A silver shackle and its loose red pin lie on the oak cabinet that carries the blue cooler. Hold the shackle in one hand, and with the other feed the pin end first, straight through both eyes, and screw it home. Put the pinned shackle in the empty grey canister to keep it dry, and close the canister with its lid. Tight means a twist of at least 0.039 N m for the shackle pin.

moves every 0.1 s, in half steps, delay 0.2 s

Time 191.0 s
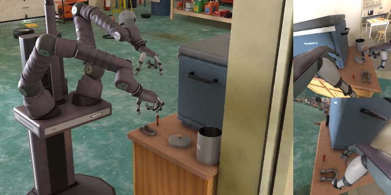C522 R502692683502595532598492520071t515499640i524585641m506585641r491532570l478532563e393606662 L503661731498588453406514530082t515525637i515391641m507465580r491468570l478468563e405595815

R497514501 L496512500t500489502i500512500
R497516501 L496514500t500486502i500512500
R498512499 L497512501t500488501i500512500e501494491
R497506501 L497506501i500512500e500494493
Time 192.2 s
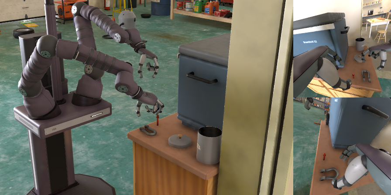C522 R502696683502595532598492520071t515499640i524585641m506585641r491532570l478532563e394607662 L503663730498588453406514530032t515494640i515430641m507465580r491468570l478468563e405594814

Lt500493500i500503500
Lt500492500
Lt500499500i500504499
Lt501488498i502515495m500500498r500499498l500500498
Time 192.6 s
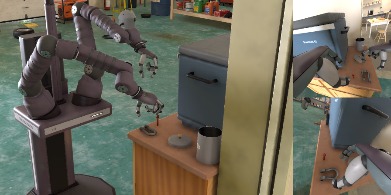C522 R502695683502595532598492520071t515499640i524585641m506585641r491532570l478532563e394607662 L503663730498588453406514530017t515484640i515439641m507465580r491468570l478468563e405594814

R499498502498498499500 Lt500495500i500501500m500500501r500499500l501500500
R501506506494488499500 L505494503501504498500t500499500m500500501l500500501
R505516510489476498500 L515488507502508497500t500501501i499492503r500500501l500500501
R509524512485468498500 L522484511502512497500
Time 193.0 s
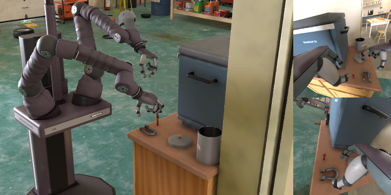C522 R502695683502595531598492520071t515499640i524585641m506585641r491532570l478532563e394607662 L503663730498588453406514530004t516475639i516448638m507465579r491467569l478468562e405594814

R509526515485464498500 L524484510502512497500t500499500i500499500
R509526515483464497500 L526482511504514498500
R508526514482464498500 L530480512505516496500
R508526514482464498500 L534476514506518494500
